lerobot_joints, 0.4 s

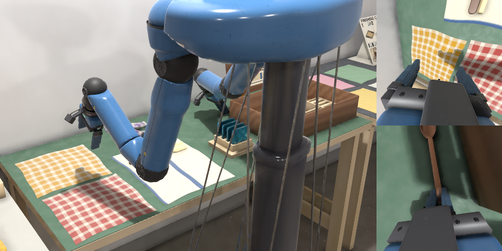R joints 28 36 51 -32 -85 79, 522 -589 819, -22 -49 -84, -96 28 8, 15. L joints -3 12 118 4 -105 -97, 550 171 964, 41 -10 -90, -88 20 -43, 94. Torso joints 672. Base. Camera -681 1035 1678, 60 -68 -42, -75 -66 -1
{"right_j1.pos": 28.4, "right_j2.pos": 35.8, "right_j3.pos": 50.7, "right_j4.pos": -32.4, "right_j5.pos": -84.6, "right_j6.pos": 78.9, "right_grip.pos": 15, "left_j1.pos": -3.5, "left_j2.pos": 12.0, "left_j3.pos": 118.3, "left_j4.pos": 4.4, "left_j5.pos": -105.3, "left_j6.pos": -97.4, "left_grip.pos": 100, "t1.pos": 672.5, "forward.pos": 0.0, "left.pos": 0.0, "turn_left.pos": 0.0}

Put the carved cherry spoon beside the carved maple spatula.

{"right_j1.pos": 27.3, "right_j2.pos": 34.6, "right_j3.pos": 54.3, "right_j4.pos": -32.4, "right_j5.pos": -87.3, "right_j6.pos": 78.6, "right_grip.pos": 0, "left_j1.pos": -2.3, "left_j2.pos": 12.0, "left_j3.pos": 118.2, "left_j4.pos": 4.9, "left_j5.pos": -105.3, "left_j6.pos": -98.3, "left_grip.pos": 100, "t1.pos": 672.5, "forward.pos": -0.2, "left.pos": 0.1, "turn_left.pos": 0.0}
